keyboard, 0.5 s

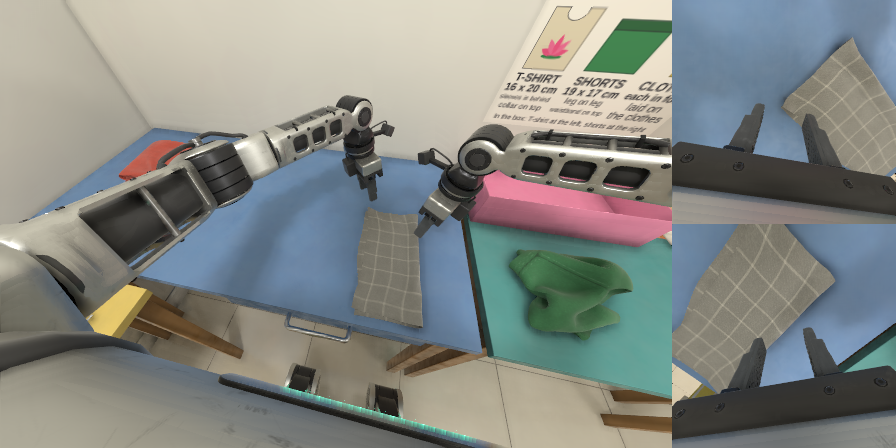R 208 408 316, -10 99 7, 71 2 70, 46. L 87 421 446, 24 97 -4, 35 -13 -93, 46. Base. Head 12 52. Camera 1277, 0 79 62, 100 0 0

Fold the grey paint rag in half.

R> d7 f23 w54 k2 q19 j1 L> d16 f15 s10 i2 e19
